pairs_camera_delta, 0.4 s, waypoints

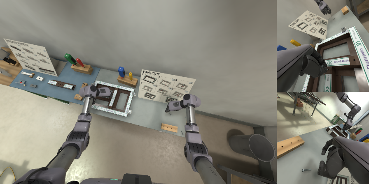R 269 160 863, -5 41 91, -100 2 -6, 8, tips 15 30 109, 22 63 109, 5 44 74, -11 40 66, -27 37 59. L -261 39 903, 1 28 96, -96 27 -7, 0, tips 15 -41 124, 21 -54 125, 5 -50 125, -11 -41 61, -27 -38 55. Base. Camera 944, 0 -36 -93

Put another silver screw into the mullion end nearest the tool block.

R: position x=+15 y=+20 z=+33 rotation rx=+3.0 ry=+0.3 rz=-5.9 thumb thumb_x=+1 thumb_y=+0 thumb_z=+0 middle middle_x=+0 middle_y=+0 middle_z=+0 ring ring_x=+0 ring_y=+0 ring_z=+0 little little_x=+0 little_y=+0 little_z=+0 | L: position x=+1 y=+0 z=+1 rotation rx=+0.2 ry=-0.1 rz=+0.1 thumb thumb_x=+0 thumb_y=-1 thumb_z=+0 index index_x=+0 index_y=+1 index_z=+0 middle middle_x=+0 middle_y=+1 middle_z=+0 ring ring_x=+0 ring_y=+0 ring_z=+1 little little_x=+0 little_y=+0 little_z=+0 | base forward=+0 left=+0 turn_left=+0.0
